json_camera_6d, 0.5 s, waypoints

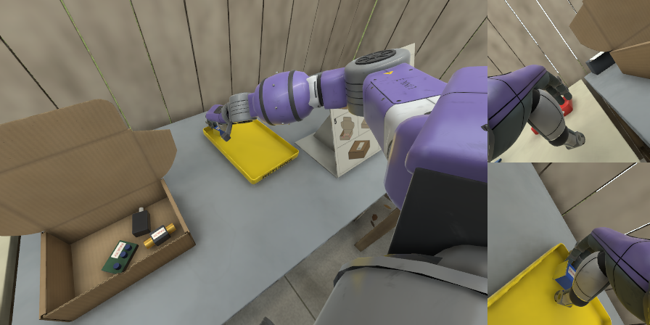R -87 -119 722, 4 35 94, -81 -54 23, 46, tips 15 16 124, 21 77 126, 4 78 125, -13 78 122. L -465 337 267, -27 17 95, 39 92 -5, 60, tips 15 -9 124, 22 -84 126, 4 -84 125, -13 -85 122. Base. Head -46 48. Camera 1265, 0 -67 -75
{"right": {"position": [-0.087, -0.119, 0.722], "rotation": [-0.583, 0.770, -0.258, -0.811, -0.536, 0.234], "gripper": 0.046, "thumb": [0.015, 0.016, 0.124], "index": [0.021, 0.077, 0.126], "middle": [0.004, 0.078, 0.125], "ring": [-0.013, 0.078, 0.122]}, "left": {"position": [-0.465, 0.337, 0.267], "rotation": [0.882, -0.352, 0.312, 0.386, 0.921, -0.054], "gripper": 0.060, "thumb": [0.015, -0.009, 0.124], "index": [0.022, -0.084, 0.126], "middle": [0.004, -0.084, 0.125], "ring": [-0.013, -0.085, 0.122]}, "base": [0.000, 0.000, 0.000], "head": [-0.804, 0.843]}

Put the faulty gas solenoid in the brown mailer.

{"right": {"position": [-0.080, -0.114, 0.721], "rotation": [-0.601, 0.717, -0.353, -0.798, -0.512, 0.318], "gripper": 0.046, "thumb": [0.015, 0.017, 0.124], "index": [0.021, 0.077, 0.126], "middle": [0.004, 0.077, 0.125], "ring": [-0.013, 0.078, 0.122]}, "left": {"position": [-0.465, 0.337, 0.267], "rotation": [0.882, -0.352, 0.312, 0.386, 0.921, -0.053], "gripper": 0.061, "thumb": [0.015, -0.009, 0.124], "index": [0.022, -0.085, 0.126], "middle": [0.004, -0.084, 0.125], "ring": [-0.013, -0.086, 0.122]}, "base": [0.000, 0.000, 0.000], "head": [-0.804, 0.843]}
